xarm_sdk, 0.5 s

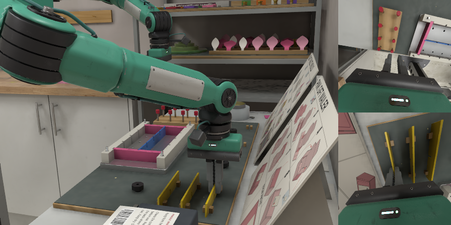R 649 -44 857, 0 0 -100, -100 0 0, 4. L 364 443 1000, 1 0 -100, 0 -100 0, 17. Base. Camera 800 -799 1231, -31 92 -25, 95 31 -4
right.set_servo_cartesian([649.4, -44.0, 857.5, 179.8, 0.1, -90.1])
right.set_gripper_position(27)
left.set_servo_cartesian([364.1, 442.7, 999.9, -179.9, -0.4, -0.1])
left.set_gripper_position(134)
base.move(0.0, 0.0, 0.0)

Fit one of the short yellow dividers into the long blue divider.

right.set_servo_cartesian([649.3, -44.3, 867.2, 179.8, 0.1, -90.1])
right.set_gripper_position(0)
left.set_servo_cartesian([363.8, 442.3, 999.7, -179.9, -0.4, -0.1])
base.move(0.0, 0.1, 0.0)
